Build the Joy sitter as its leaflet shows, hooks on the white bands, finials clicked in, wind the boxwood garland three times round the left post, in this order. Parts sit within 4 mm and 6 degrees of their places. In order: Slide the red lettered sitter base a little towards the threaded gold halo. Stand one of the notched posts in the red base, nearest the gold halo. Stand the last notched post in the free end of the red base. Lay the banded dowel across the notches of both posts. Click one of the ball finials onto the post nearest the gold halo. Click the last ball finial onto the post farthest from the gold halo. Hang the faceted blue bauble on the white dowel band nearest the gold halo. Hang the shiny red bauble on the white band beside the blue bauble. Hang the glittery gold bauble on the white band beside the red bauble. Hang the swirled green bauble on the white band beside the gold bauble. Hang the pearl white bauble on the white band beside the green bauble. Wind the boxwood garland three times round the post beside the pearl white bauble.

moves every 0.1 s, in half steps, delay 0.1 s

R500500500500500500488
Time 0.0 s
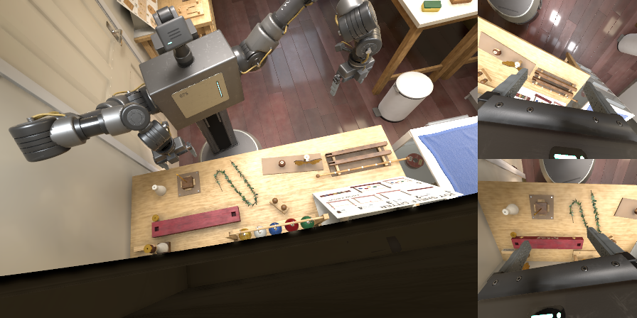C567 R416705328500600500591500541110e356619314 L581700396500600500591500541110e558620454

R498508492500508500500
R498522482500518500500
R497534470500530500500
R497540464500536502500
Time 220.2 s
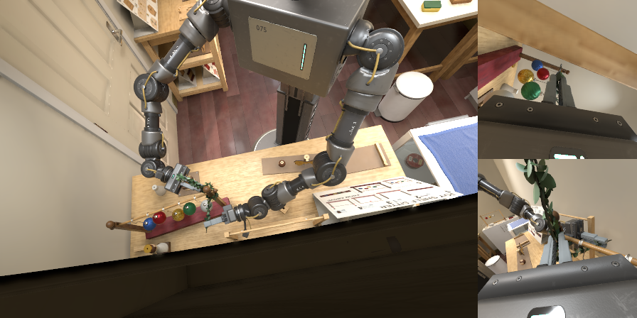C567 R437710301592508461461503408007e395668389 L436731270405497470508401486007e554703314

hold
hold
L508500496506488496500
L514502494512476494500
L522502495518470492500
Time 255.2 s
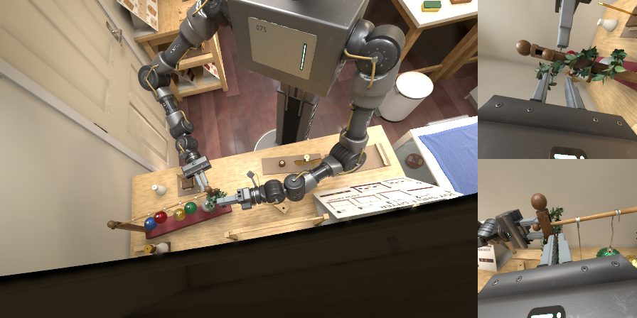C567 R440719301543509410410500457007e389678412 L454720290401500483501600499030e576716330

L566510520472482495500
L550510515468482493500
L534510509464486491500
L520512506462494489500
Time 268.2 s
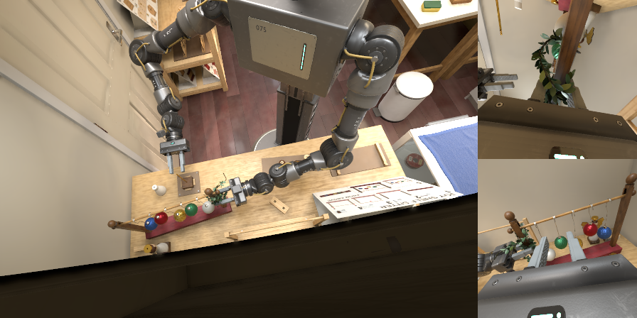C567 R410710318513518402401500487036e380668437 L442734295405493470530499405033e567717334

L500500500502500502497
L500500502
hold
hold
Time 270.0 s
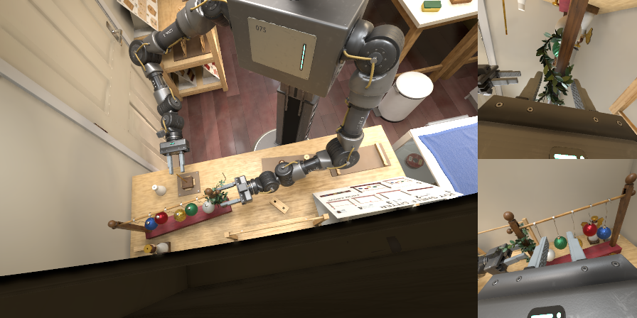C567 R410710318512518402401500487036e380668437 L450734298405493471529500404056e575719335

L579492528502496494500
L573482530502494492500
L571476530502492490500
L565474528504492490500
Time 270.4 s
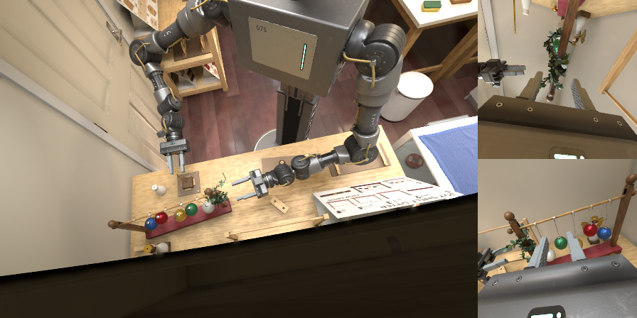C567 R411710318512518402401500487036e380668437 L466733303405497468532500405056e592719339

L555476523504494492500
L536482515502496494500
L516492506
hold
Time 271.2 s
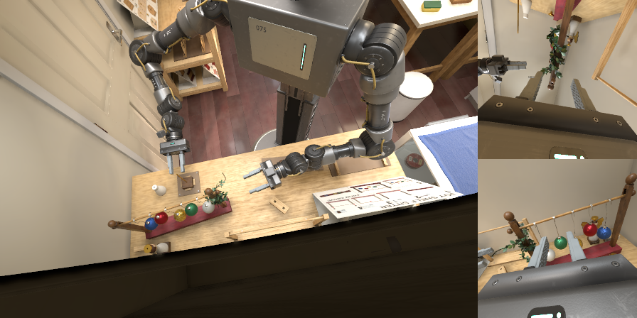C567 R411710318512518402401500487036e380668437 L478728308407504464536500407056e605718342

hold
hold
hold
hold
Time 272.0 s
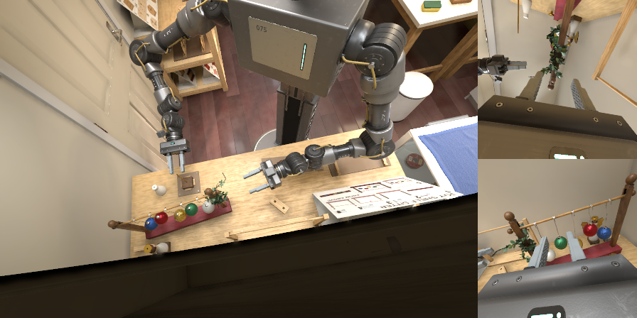C567 R411710318512518402401500487036e380668437 L478728308407504464536500407056e605718342

done
